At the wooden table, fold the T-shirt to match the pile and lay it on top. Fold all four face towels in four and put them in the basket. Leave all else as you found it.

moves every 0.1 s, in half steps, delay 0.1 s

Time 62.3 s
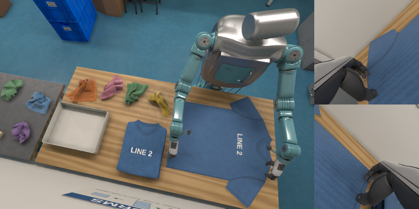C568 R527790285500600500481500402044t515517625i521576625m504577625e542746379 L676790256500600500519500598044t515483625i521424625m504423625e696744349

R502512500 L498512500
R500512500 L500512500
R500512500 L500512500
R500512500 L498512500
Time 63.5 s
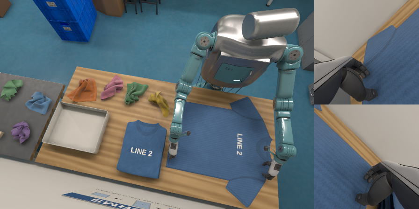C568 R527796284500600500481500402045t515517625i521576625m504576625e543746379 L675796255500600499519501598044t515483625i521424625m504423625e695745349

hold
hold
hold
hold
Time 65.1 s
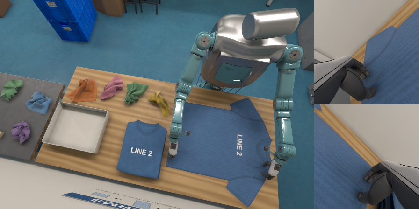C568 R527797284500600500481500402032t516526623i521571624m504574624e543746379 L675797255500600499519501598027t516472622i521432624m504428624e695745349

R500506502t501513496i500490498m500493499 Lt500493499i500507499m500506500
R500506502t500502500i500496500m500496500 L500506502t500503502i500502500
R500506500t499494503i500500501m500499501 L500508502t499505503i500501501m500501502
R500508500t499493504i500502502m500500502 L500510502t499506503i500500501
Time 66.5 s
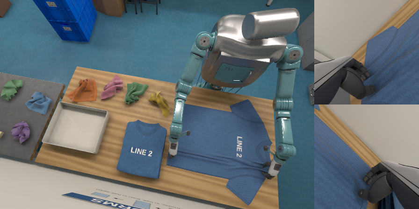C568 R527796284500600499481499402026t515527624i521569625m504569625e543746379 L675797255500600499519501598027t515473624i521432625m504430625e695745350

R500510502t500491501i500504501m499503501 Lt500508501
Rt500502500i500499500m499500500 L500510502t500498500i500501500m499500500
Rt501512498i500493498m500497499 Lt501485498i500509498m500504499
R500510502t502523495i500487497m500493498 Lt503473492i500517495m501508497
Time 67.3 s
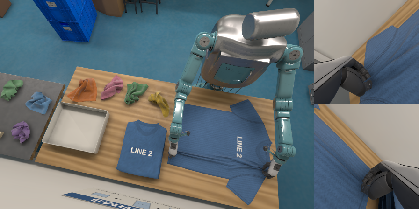C568 R527797284500600499481499402000t517546618i521559623m504561622e543746379 L675797255500600499519501598002t516458620i520441622m505439622e695745350

Rt500501501i500495499m500500501 L502508500t501492497i500508498m500502500
R500508500t499497502i500497500m500500501 L502510500t500496499i501505499m500501500
Rt499496503 Lt500499501i500503500m500500501
Rt499495502i500498500 Lt500500501i500502500
Rt499493503i500501501m500502502 Lt499504502i500499501m500499501
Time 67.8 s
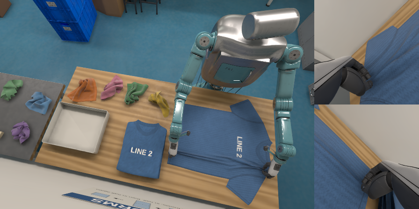C568 R527797284500600499481499402000t517544620i521559624m504560623e543746379 L675797255500600499519501598004t516459621i521442623m505439623e695745349

R500510502t498489503i500503502m500502502 Lt499506502i500495501m500497501
Rt498488503 Lt500500501i500498501m500499501
R500510502t498489503i501504502m500502502 Lt500494498i500502499m500501500
Rt499491502 Lt501490497i500506499m500503500
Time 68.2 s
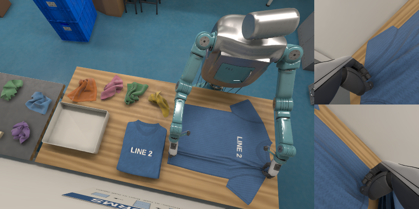C568 R527797284500600499481499402008t516536623i521559625m504560625e543746379 L675797255500600499519501598007t516461623i521440624m505438624e695745349

R498510502t500501500i500499500m500500501 Lt502483493i500511496m500506498
R498510502t501512497i499492498m500496499 L501510504t503475488i499517494m500508497
Rt502519493i499487495m500494497
Rt502517494 Lt502478489i499515494
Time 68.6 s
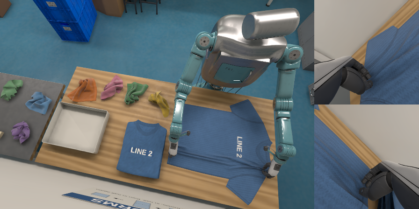C568 R527796284500600499481499402009t515535624i521559625m504560625e543746379 L675797255500600499519502598002t516458622i521442624m504440624e695745350

Rt502520491i500486494m500494497 L502512502t504471484i500520491m500510496
Rt503524488i499483492m500493497 Lt504470484i500521491
R500508500t504530483i498478489m500492496 L500510502t504468481i498522489m501511495
Rt505530482i498477488m501492496 Lt504467481i495522489m501511495
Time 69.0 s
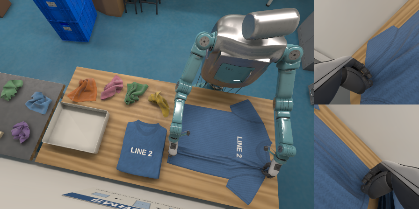C568 R527797284500600499481499402000t515543622i521556624m504554622e543746379 L675797255500600498519502598001t517458622i524443624m504442624e695745350

R500510500t506531482i499476488 Lt504466480i497523489m501511495
hold
Rm500492497
Ri498476488m500491496 Lt504466480i497524489m500512495
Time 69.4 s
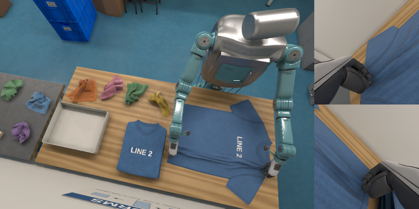C568 R527797284500600499481499402000t515545621i522556624m505554622e543746379 L675797255500600499519501598000t516457622i523442624m505442624e695745350

hold
Rt506531482i498475488 L502512502
Lt505465480i499525488m500512494
Rt506531482m500491496
R500510502i498475487
Rt506532481i498474486 Lt506465479m501512494
Rm501491495
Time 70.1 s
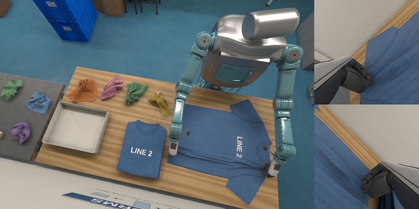C568 R527797284500600499481499402000t514544621i521555625m504553623e543746379 L675797255499600499519502598000t515457623i520442625m504443624e695745350

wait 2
Rm500490495
R502506502 L504508501
R502500502 L504502501
R500490500i497475487 L504492501
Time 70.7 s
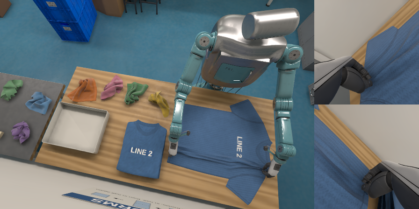C568 R527797284500600499481499402000t514545621i522554625m503553623e543746379 L675797255500600499520501598000t515457623i520442625m504443624e695745350

R500476498 L502476500502498500500
R500462498 L502464498
R500460498502500500500t507532481 L501460496502500500500
R499458496i497475486 L502460498
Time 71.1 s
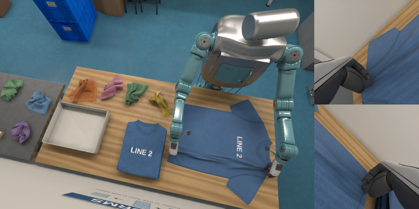C568 R527792284500600500481500402000t514545621i522554625m503553623e542746379 L675792255500600500519500598000t515457623i520443625m504443624e695745349

R499456496 L499456496
R500456498 L499454496
R499452496496500501500 L501452496498500500500
R499450494494500501500 L501450496494500501500
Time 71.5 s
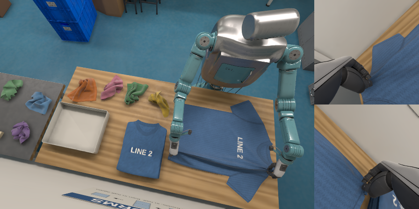C568 R527783284500600501481501402000t514545621i522554625m503553623e541744378 L675783255500600501519499598000t515457623i520443625m504443624e696743348

R499448496492500502500 L499446496490500502500
R499444494490500502500 L499444494490500502500
R498440492488500502500 L498442492490500502500
R498436490488500502500 L498438490488500502500
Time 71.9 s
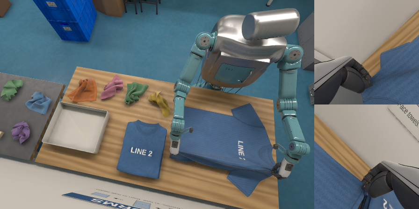C568 R527772282499600495481495402000t514545621i522554625m503553623e540743378 L675772253499600495519505598000t515457623i520443625m504443624e698742347

R498436490488500502500 L498434490488500502500
R498434488488500502500 L498432488490500502500
R498432488490500502500 L497432486490500502500
R495430487490500502500 L497432486488500502500
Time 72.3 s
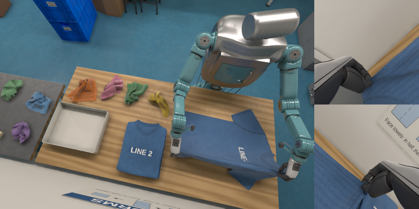C568 R527758280497599486481485403000t514546621i522554625m503553623e539741376 L674758251497599487519514597000t515457623i520442625m504443624e698739345

R497428486488500502500 L497430486488500502500t506465479i500526487
R497430486488500502500 L497428486488500502500
R497430486490500502500 L497428486490500502500
R497428486490500502500 L497430486490500502500
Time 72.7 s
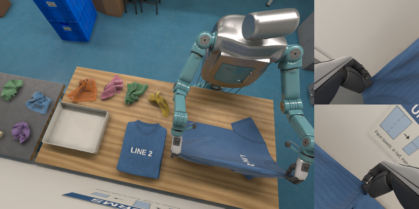C568 R526743277496597478482478404000t514546621i522554625m503553623e538736373 L674743248496598478518522596000t515457623i520443625m504443624e698734342

R497430486488500502500 L497430484488500502500
R497432486488500502500 L497430486488500502500
R497432486488500502500 L497432486488500502500
R498432488488500502500 L498434488488500502500
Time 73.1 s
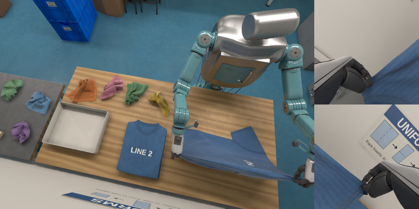C568 R525728273494595470482470406000t514546621i522554625m503553623e537729369 L673728244494595471518530594000t515457623i521443625m504443624e697728339

R498434488486500503500 L498434488486500503500
R498436488484500503500 L498434488484500503500m501513494
R498436488484500503500 L498436488484500503500
R498434488484500503500 L498436488484500503500
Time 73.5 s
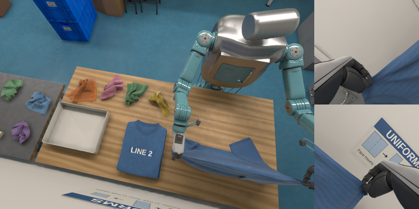C568 R525713270492592461483461410000t514546621i522554625m503553623e537724367 L672714241493592462517539590000t515457623i521442625m504443625e696722336

R498434488486500503500 L498436488486500503500
R498436488486500503500 L498436488486500503500
R498436488484500503500 L497434486484500503500
R498436488484500503500 L497436486484500503500
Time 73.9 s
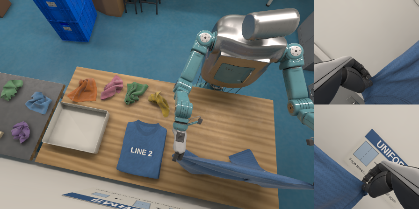C568 R524699267490587452484451414000t514546621i522554625m503553623e537717364 L672700238491587452517548586000t515457623i521443625m504443625e695716334

R498434488484500503500 L498436488484500501500
R497434486484500503500 L498436488484500501500
R497436486484500503500 L497434486484500503500t505465479
R498436488484500503500 L497434486484500503500
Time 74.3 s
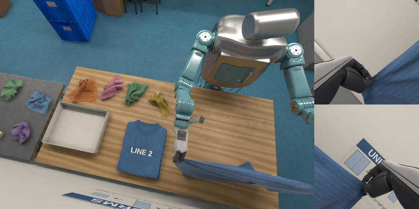C568 R524685264489581443485442420000t514546621i522554625m502553623e538711362 L671686235489581443516558580000t515457623i521442625m504443625e694710333

R498436488484502503500 L498436488484498503500
R498440488486502503500 L498440488486500503500
R498446488488500502500 L498446488488500502500
R498456490490500502500 L498456490490500502500
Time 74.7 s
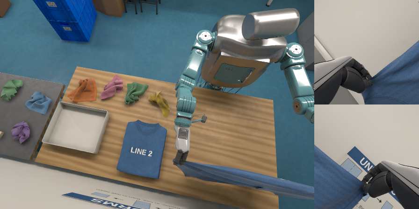C568 R523672261487574435486433427000t514546621i522554625m502553623e539703361 L671672232488575435514566573000t515457623i521442625m504443625e692702331

R499468494492500502500 L499468494492500502500
R499480496494500501500 L499480496494500501500
L500492498
R500498500
